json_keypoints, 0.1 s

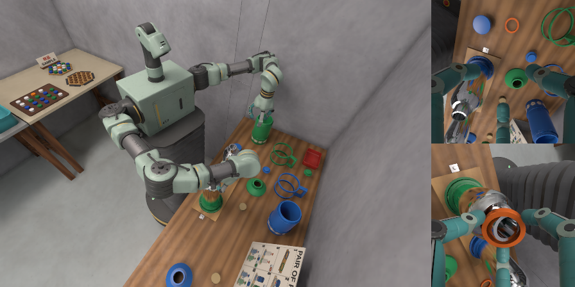R 425 -43 274, -48 -15 -86, -79 50 35, 50, tips 0 -33 147, 29 16 147, -29 17 147. L 370 329 344, 0 -1 -100, 42 91 -1, 61, tips 0 39 147, 34 -19 147, -34 -19 147. Base. Camera 698 -355 1025, -42 47 -78, 71 70 4
{"right": {"points": [481.9, -24.4, 377.7, 452.5, -60.3, 261.6, 396.6, -25.3, 286.2], "thumb": [0.0, -32.7, 146.6], "index": [28.8, 16.3, 146.8], "middle": [-29.4, 16.5, 146.8]}, "left": {"points": [370.6, 329.9, 463.7, 387.2, 366.0, 343.3, 353.0, 292.1, 344.0], "thumb": [0.0, 38.5, 146.8], "index": [33.7, -19.3, 146.6], "middle": [-33.6, -19.2, 146.6]}, "base": [0.0, 0.0, 0.000]}

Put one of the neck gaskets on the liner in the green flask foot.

{"right": {"points": [466.1, -29.3, 388.9, 450.9, -59.2, 268.9, 394.5, -27.9, 287.0], "thumb": [0.0, -32.1, 146.0], "index": [26.9, 15.3, 146.7], "middle": [-28.4, 15.9, 145.9]}, "left": {"points": [370.7, 329.6, 463.7, 387.3, 365.9, 343.4, 353.0, 291.9, 344.0], "thumb": [0.0, 38.6, 146.8], "index": [33.8, -19.5, 146.5], "middle": [-33.6, -19.3, 146.5]}, "base": [-0.1, 0.0, 0.000]}
